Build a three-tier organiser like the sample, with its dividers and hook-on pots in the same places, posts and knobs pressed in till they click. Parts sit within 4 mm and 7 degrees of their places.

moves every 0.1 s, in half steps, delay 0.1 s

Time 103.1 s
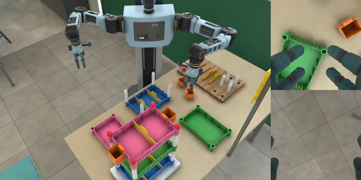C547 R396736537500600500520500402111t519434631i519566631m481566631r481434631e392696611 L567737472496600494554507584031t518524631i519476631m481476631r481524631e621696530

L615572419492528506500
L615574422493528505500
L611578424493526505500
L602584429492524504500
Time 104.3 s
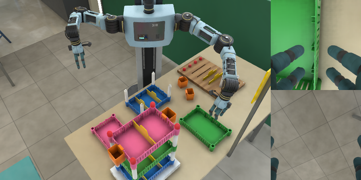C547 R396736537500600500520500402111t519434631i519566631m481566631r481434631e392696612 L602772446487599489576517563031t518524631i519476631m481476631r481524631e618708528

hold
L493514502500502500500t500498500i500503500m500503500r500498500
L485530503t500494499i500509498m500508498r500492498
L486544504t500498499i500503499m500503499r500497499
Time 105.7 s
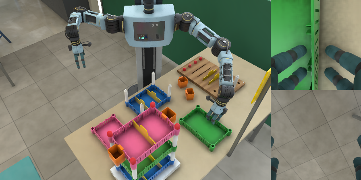C547 R396736537500600500520500402111t519434631i519566631m481566631r481434631e392696612 L600784447487599490577517562025t518521631i519479631m481479631r481521631e615713527

Lt500494500i500505500m500504500r500495500
Lt500494500i500505500m500504500r500495500
Lt500494500i500505500m500504500r500495500
Lt500494500i500505500m500504500r500495500
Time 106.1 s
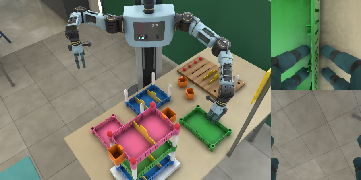C547 R396736537500600500520500402111t519434631i519566631m481566631r481434631e392696612 L600784447487599490577517562012t518513631i519485631m481483631r481516631e615713527

Lt500494500i500505500m500504500r500495500
Lt500495500i500505500m500504500r500495500
Lt500499499i500505500m500504500r500495500
Li500500499m500504500r500495500
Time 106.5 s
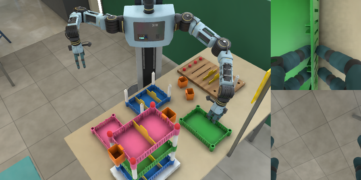C547 R396736537500600500520500402111t519434631i519566631m481566631r481434631e392696612 L600784447487599490577517562001t518507632i519490631m481488631r481510631e615713527

Li500500499m500504500r500496500
Lt500498499i500504498m500501499r500498499
Lt500485493i500524488m500520489r500480488
Lt500474483i500539472m500536473r500464471
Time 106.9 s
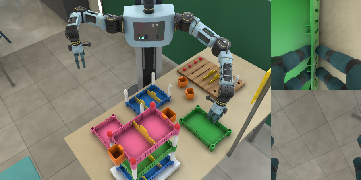C547 R396736537500600500520500402111t519434631i519566631m481566631r481434631e392696612 L600784447487599490577517562001t518507631i519490631m481490631r481507632e615713527

L500494503t500468475i500546457m500544459r500456457
L500474503t500469476m500543460r500458458
L499446502t500470477r500458459e512474505
L492410501499504502500e516462509
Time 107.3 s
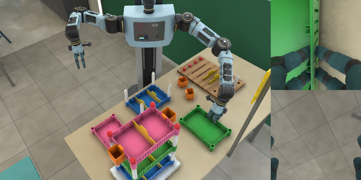C547 R396736536500600500520500402111t519434631i519566631m481566631r481434631e392696612 L600783447487599490577517562000t518504629i519492631m481492630r481504630e616712527

L479380503499510502500r500459460e516452506
L454368505499524502500
L427372506499538502500
L397392507500552503500
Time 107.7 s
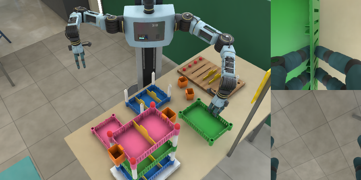C547 R397736537500600500520500402111t519434631i519566631m481566631r481434631e392696612 L597766447486599490580517558000t518504629i519492631m481492630r481504630e618705528

L377412509500562503500
L363426513500568503500
L361432519500572503500
L360434526500572503500e445478456
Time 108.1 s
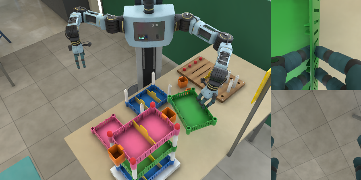C547 R396736536500600500520500402111t519434631i519566631m481566631r481434631e392696611 L577749448483598495595518527000t518504629i519492631m481492630r481504630e614701523

L362434533500572503500e444470458
L366436541500572503500t500471478m500543459
L369436549500572503500
L373436558500572503500
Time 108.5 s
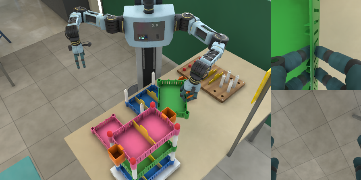C547 R396736536500600500520500402111t519434631i519566631m481566631r481434631e392696612 L553738453482598503597518485000t518504629i519492631m481492630r481504630e604696515

L376436563500572503500
L379440568503570503500
L385448568503568503500
L407486558503556503500e437490481
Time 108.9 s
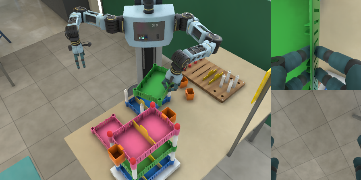C547 R396736537500600500520500402111t519434631i519566631m481566631r481434631e392696612 L531727464485598511582519446000t518504629i519492631m481492630r481504630e593692510

L433526543500540503500e461508488
L464548524500522503500e485522496
L485548511e498520499
L499532504e503516500
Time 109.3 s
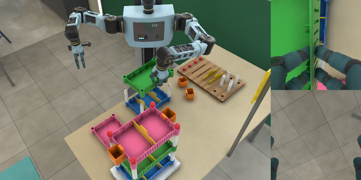C547 R396736537500600500520500402111t519434631i519566631m481566631r481434631e391696611 L518727471488598515565519426000t518504629i519492631m481492630r481504630e584693508

Re497500497
hold
hold
L502498501502500501500
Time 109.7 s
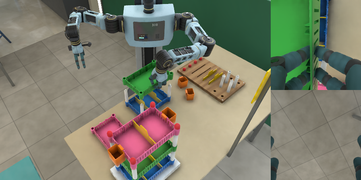C547 R396736537500600500520500402111t519434631i519566631m481566631r481434631e392696612 L517733472488598515563520425000t518504629i519492631m481492630r481504630e585695507

hold
Lt500471479i500545457m500543458
L502500501
L502512504
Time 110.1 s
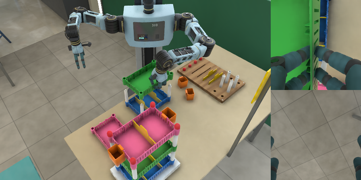C547 R396736537500600500520500402111t519434631i519566631m481566631r481434631e392696612 L517733472488598516563520425000t518504629i519492631m481492630r481504630e584695507

L502528504502500501500
L505540504
L505546504503498503500
L503546503e504518501
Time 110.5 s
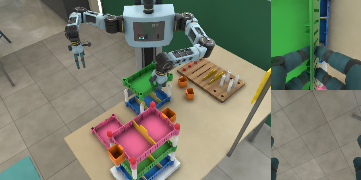C547 R396736537500600500520500402111t519434631i519566631m481566631r481434631e392696612 L517737472487598516563521425000t518504629i519492631m481492630r481504630e585697508

L503544503e504512501
L503542503500500500500e500516500
L503536503e502516501
L502524501
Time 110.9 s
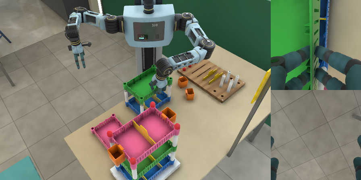C547 R396736537500600500520500402111t519434631i519566631m481566631r481434631e392696612 L517745472487598517563522425000t518504629i519492631m481492630r481504630e586700508

hold
L503502503
hold
hold
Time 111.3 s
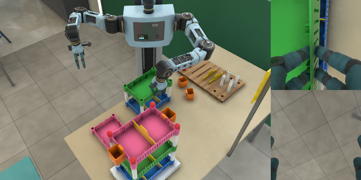C547 R396736537500600500520500402111t519434631i519566631m481566631r481434631e392697611 L517748472487598517563521425000t518504629i519492631m481492630r481504630e586702508

Lt500478486i500538470m500536471r500466473
Lt500492496i500515493m500515493r500487493
Lt500501500i500499500m500499500r500501500
Lt500503500i500497500m500497500r500503500
Lt500504500i500495500m500495500r500504500
Lt500513500i500489499m500488499r500514500
Lt500513501m500489500
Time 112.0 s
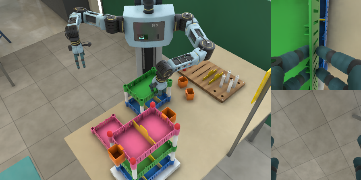C547 R396736537500600500520500402111t519434631i519566631m481566631r481434631e391697611 L517748472487598517563522425003t518508630i519489631m481488630r481508630e586702508

Lt500509501i500494500m500494501r500509501
Lm500499501
hold
L502498501
L502496501
L502492501
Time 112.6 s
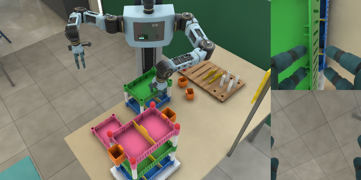C547 R396736537500600500520500402111t519434631i519566631m481566631r481434631e392697611 L517748473487598517563522425024t518520631i519480631m481480631r481520631e586702508

L502474501
L503450503
L513414506
L528390513498500499500
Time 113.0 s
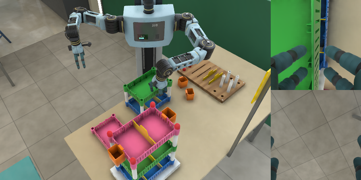C547 R396736536500600500520500402111t519434631i519566631m481566631r481434631e392697611 L517745472487598517563522425024t518520631i519480631m481480631r481520631e586700508

L563396524497500497500e545454515
Re498496499 L596422539495502496500e578466529
L620458557494502495500
L625482572494502495500
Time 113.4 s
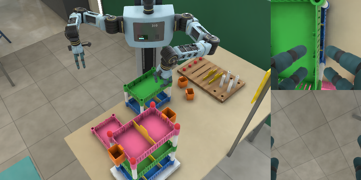C547 R396736537500600500520500402111t519434631i519566631m481566631r481434631e391697611 L526728476488598515563519425024t518520631i519480631m481480631r481520631e593693510

L613502595495500493500
L595514611495500493500
L572546610495500493500
L555582596498502493500e572524573
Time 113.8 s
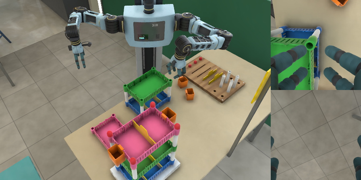C547 R396736537500600500520500402111t519434631i519566631m481566631r481434631e392696612 L545726490491599510563514424024t518520631i519480631m481480631r481520631e613694522

L536614569
L522630545
L512626523501500498500
L507610514500500500500
